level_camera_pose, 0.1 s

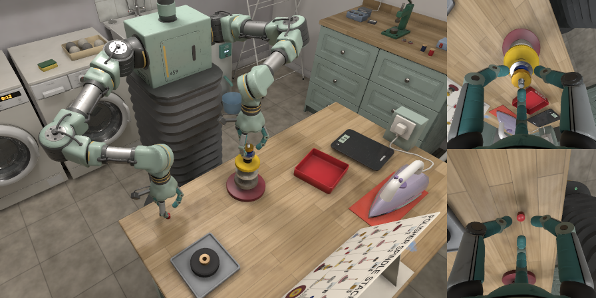R -195 888 666, 0 100 0, 3 0 100, 37, tips 0 -27 147, 23 13 147, -23 13 146. L 84 731 804, 0 100 0, -54 0 84, 50, tips 0 33 146, 28 -16 147, -29 -16 147. Base. Camera 941, 0 68 73, 100 0 0
R451722417500600500503500600037t500500500i500500500m500500500 L521683451500600500446500584050t500500500i500500500m500500500 B500500500

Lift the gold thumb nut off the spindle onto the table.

R451722417500600500503500600038 L521683451500600500448500586049
